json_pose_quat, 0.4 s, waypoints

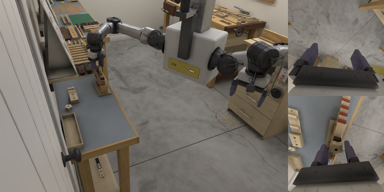R 353 -457 146, 0 0 -100, -100 -2 0, 46. L 322 410 316, 0 0 -100, 0 -100 0, 94. Base. Camera 1080 531 784, -62 -52 -59, -65 76 2
{"right": {"position": [0.353, -0.457, 0.146], "rotation": [0.001, -0.714, 0.700, -0.001], "gripper": 0.046}, "left": {"position": [0.322, 0.410, 0.316], "rotation": [0.000, 1.000, 0.001, 0.000], "gripper": 0.094}, "base": [0.000, 0.000, 0.000]}

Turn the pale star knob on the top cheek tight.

{"right": {"position": [0.352, -0.459, 0.146], "rotation": [0.001, -0.879, 0.476, 0.000]}, "base": [0.001, -0.001, -0.001]}
